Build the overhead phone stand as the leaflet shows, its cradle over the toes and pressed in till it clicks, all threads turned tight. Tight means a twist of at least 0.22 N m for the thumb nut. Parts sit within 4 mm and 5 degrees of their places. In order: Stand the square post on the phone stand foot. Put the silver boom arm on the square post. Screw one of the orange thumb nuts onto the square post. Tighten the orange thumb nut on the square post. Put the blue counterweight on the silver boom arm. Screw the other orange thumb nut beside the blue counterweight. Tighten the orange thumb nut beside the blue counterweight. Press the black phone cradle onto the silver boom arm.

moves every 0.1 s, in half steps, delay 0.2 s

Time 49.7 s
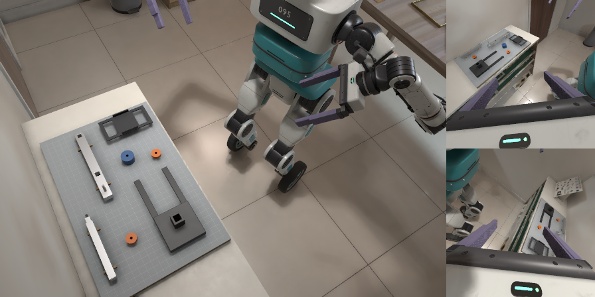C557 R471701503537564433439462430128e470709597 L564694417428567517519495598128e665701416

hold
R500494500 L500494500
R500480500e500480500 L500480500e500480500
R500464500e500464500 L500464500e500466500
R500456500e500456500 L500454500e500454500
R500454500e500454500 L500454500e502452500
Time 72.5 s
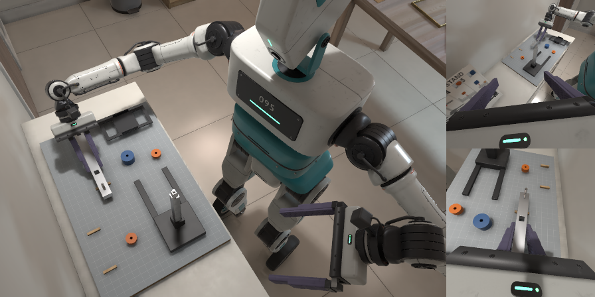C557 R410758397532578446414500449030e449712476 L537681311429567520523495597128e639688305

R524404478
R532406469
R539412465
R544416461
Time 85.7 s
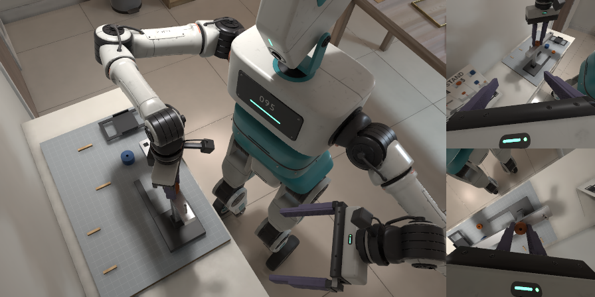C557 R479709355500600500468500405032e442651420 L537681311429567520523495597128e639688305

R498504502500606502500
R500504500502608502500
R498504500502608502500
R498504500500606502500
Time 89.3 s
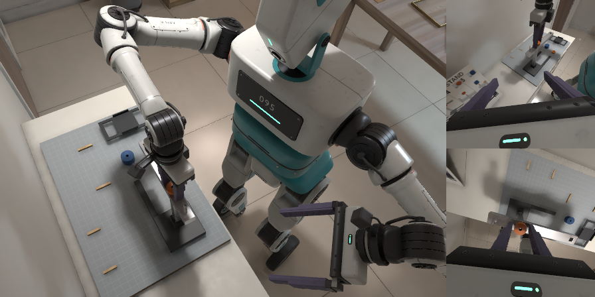C557 R479710355500600500422500563045e444642422 L537681311429567520523495597128e639688305

R500502500500394500500
R500500500500394500500
R500500500500394500500
R500500500500394500500
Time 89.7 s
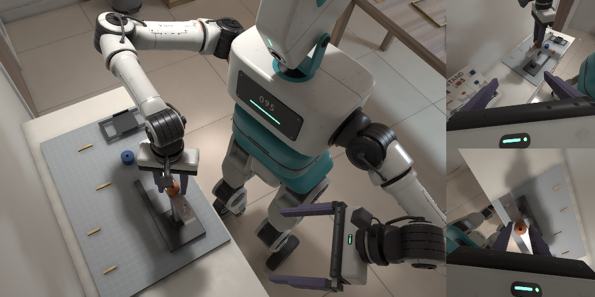C557 R479710355500600500401500488045e443646421 L537681311429567520523495597128e639688305

R500500500500394500500
R500500500500394500500
R500500500500394500500e499510496
R500500500500394500500
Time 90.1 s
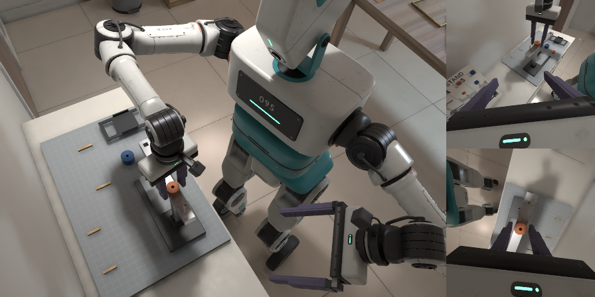C557 R479710355500600500448500414045e442650420 L537681311429567520523495597128e639688305

R500500500500394500500
R500502500500394500500
R500500500500394500500
R500500500502394500500
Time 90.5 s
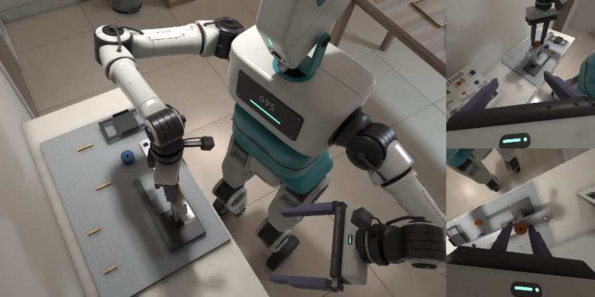C557 R479710355500600499516499401045e442653420 L537681311429567520523495597128e639688305

R500500498500394500500e501508494
R500500500500394500500
R500500502500402502475
R500500500500436502500
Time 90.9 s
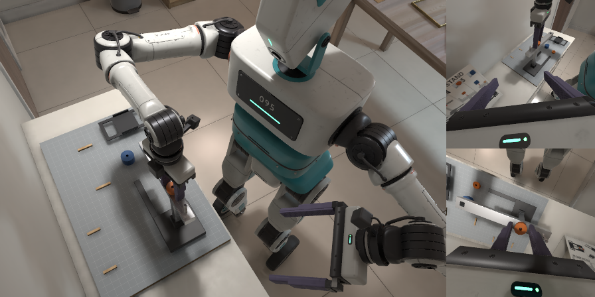C557 R478710355500600500587500450045e441655419 L537681311429567520523495597128e639688305

R500500498500474500500
R500500500500494500500
hold
R500500500500500500500
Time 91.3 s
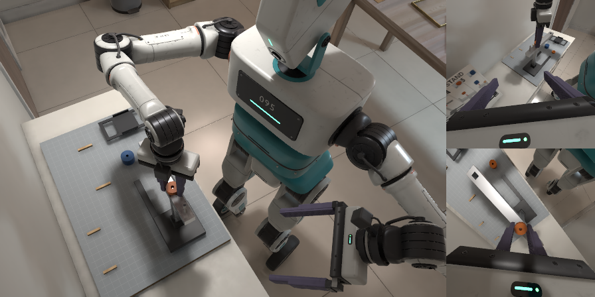C557 R479710355500600500595500469032e441656419 L537681311429567520523495597128e639688305

hold
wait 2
R500502500500544500500
R500502500500590500500
R500500500500606500500e501484504
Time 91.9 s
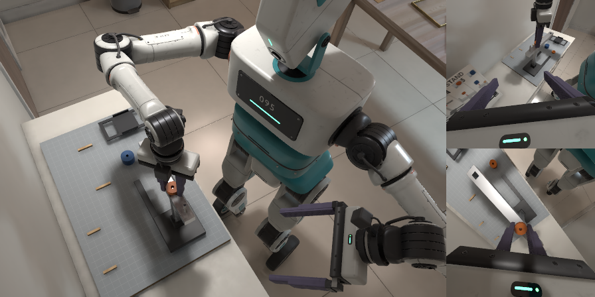C557 R479710355500600500590500457032e441656419 L537681311429567520523495597128e639688305

R500500500500606500500
R498500500500606500500
R500500500500606500500
R500500500500608500500
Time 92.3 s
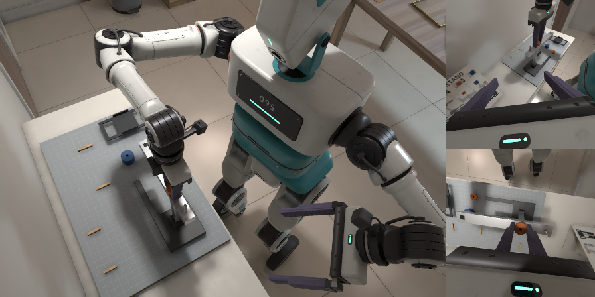C557 R479710355500600500532500405032e442653419 L537681311429567520523495597128e639688305

R498500500500608502500e503480505
R498500500500606502500
R500500500500606502500
R498500500500606502500
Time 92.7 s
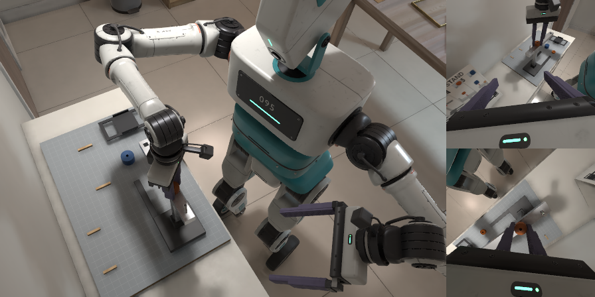C557 R479710355501600501445501416032e442650420 L537681311429567520523495597128e639688305

R498500500500606502500
R498500500500608502500
R498500500499608504500e505476505
R498500500499606504500
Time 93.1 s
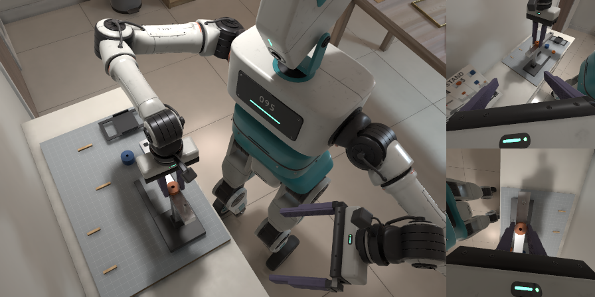C557 R479710355502600501404502472032e443647421 L537681311429567520523495597128e639688305

R498500500499606504500
R498500500502608502500
R498500500502608502500e510474502
R498500502502606502500
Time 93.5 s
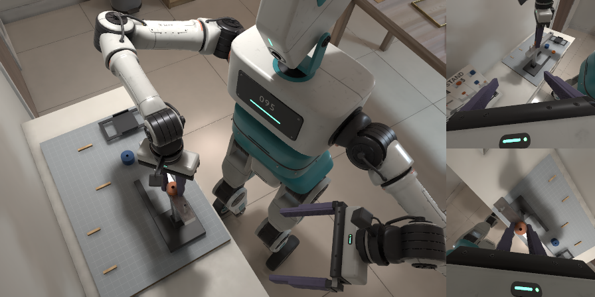C557 R479710355501600500413501550032e444643422 L537681311429567520523495597128e639688305

R498500502502606502500
R500500502502606502500
R500500500504606503500
R500500500502606500500
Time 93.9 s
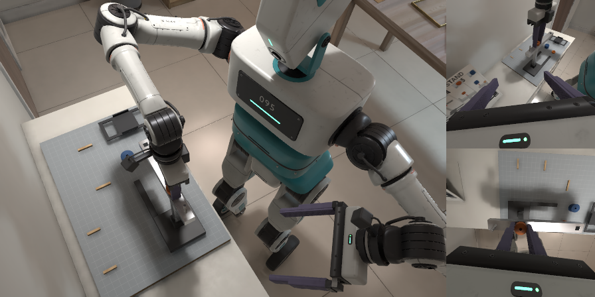C557 R479710355501600499485501599032e445638423 L537681311429567520523495597128e639688305

R500500502502608500500e516470501
R498500502502608500500
R498500500502600500513
R500500500502562500500
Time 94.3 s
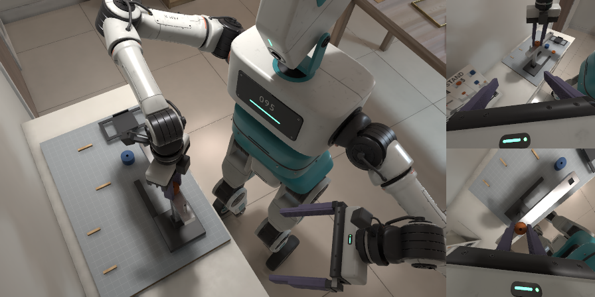C557 R479710355501600499553500585032e448633423 L537681311429567520523495597128e639688305

hold
R500500500500502502500
hold
hold
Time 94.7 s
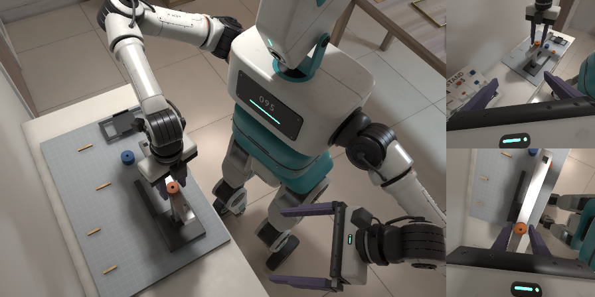C557 R479710355500600500574500567045e449631423 L537681311429567520523495597128e639688305

R500500500500456500500
R500500500500412500500
R500500500500394500500
R500500502500394500500
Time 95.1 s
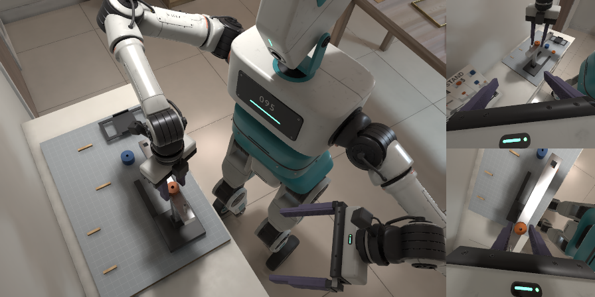C557 R479710355500600500549500587045e448633423 L537681311429567520523495597128e639688305

R500500500500394500500
R500500500500394500500
R498500500500394502500e494514497
R500500500500394500500
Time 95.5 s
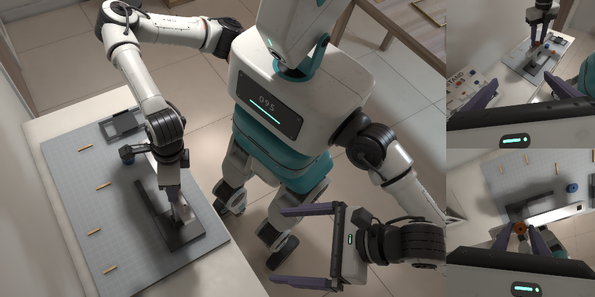C557 R479710355500600500471500596045e445639422 L537681311429567520523495597128e639688305

R500500500500394500500
R500500500500394500500
R500500500500394500500
R502500500500394500500
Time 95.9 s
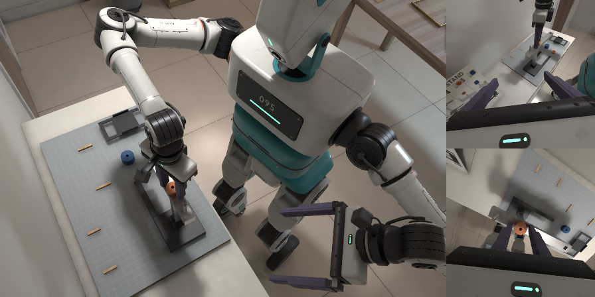C557 R479710355500600500407500537045e444643422 L537681311429567520523495597128e639688305

R500500500500394500500
R500500500500394500500e496512497
R500502500500394500500
R500500500500394500500
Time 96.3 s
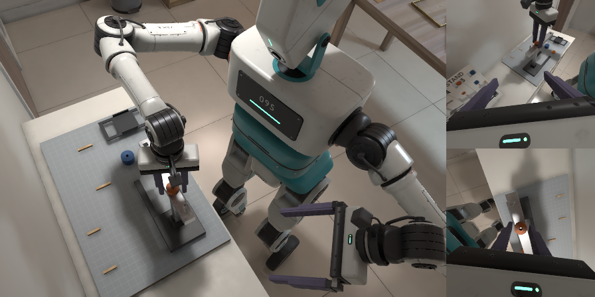C557 R479710355500600500409500459045e443647421 L537681311429567520523495597128e639688305

R500500500500394500500
R500500500500394500500
R500500500500394500500
R500500500500394500500
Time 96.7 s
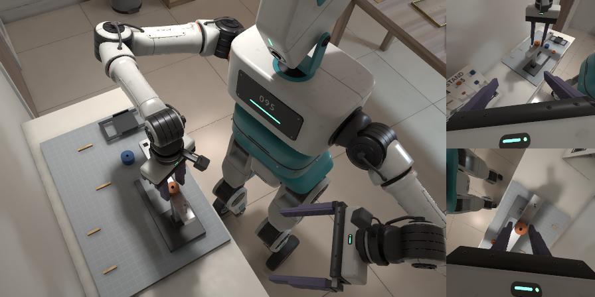C557 R479710355500600500457500410045e442651420 L537681311429567520523495597128e639688305

R500500500500396500500e501506496
R500502500500394500500
R500500500500394500500
R500500500500394500500
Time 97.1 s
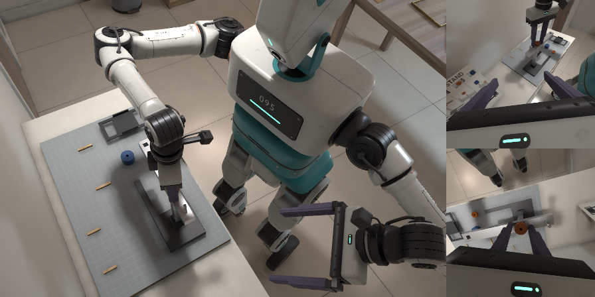C557 R479710355500600500535500406045e442653420 L537681311429567520523495597128e639688305

R500500500500394500500
R500500500500402502475
R500500498500436502500
R500502500500472500500
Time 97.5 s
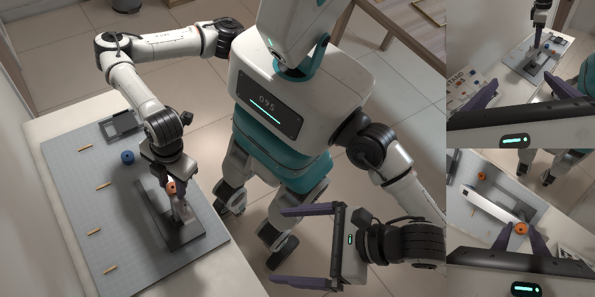C557 R479710355500600500591500458045e441657419 L537681311429567520523495597128e639688305

hold
hold
hold
hold
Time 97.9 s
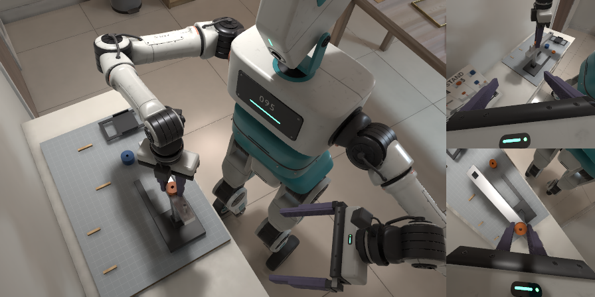C557 R479710355500600500595500469032e441657419 L537681311429567520523495597128e639688305

hold
R500498500500544500500
R500500500502590500500e502484502
R500500500500606500500
R500500500500606502500
R498500500500606502500
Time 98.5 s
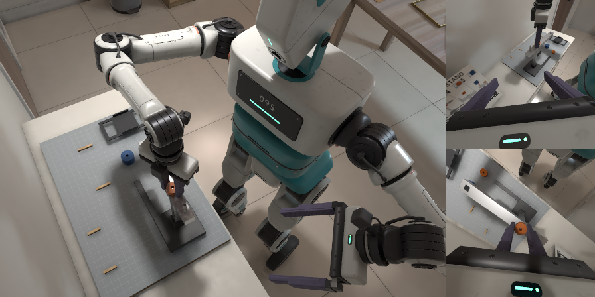C557 R479710355501600500574500432032e441655419 L537681311429567520523495597128e639688305

R500500500500608500500
R500500500500608500500
R500500500500606500500e503480505
R498500500500606500500
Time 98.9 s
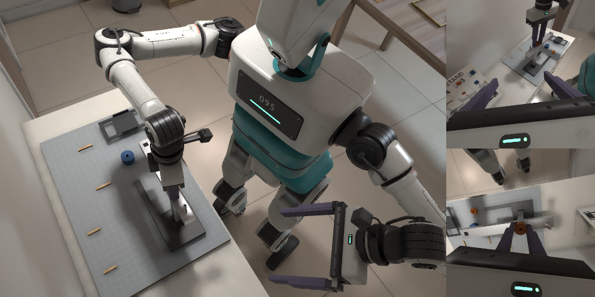C557 R479710355500600500502500400032e442653420 L537681311429567520523495597128e639688305

R498500500500606502500
R498500500500606502500
R498500500500608502500
R498500500500608502500
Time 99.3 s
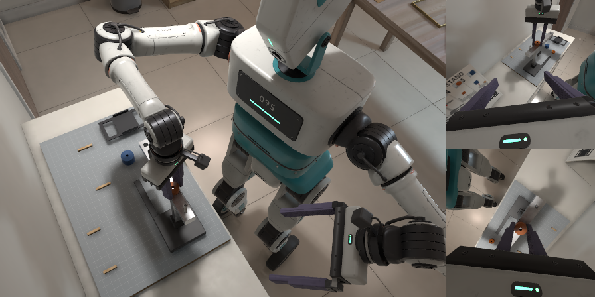C557 R479710355501600500430501429032e442649420 L537681311429567520523495597128e639688305

R498500500499606504500e507474503
R498500500501606504500
R498500500502606502500
R498500502502608502500
